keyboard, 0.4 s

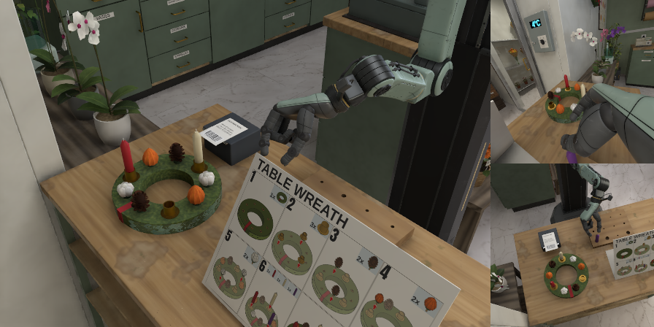R 59 636 856, -42 74 -53, -79 0 62, 19, tips 20 29 149, 20 83 150, 8 52 89, -13 48 80. Camera 810, -1 61 79, 100 1 0

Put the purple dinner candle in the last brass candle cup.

> d17 f30 s13 q1
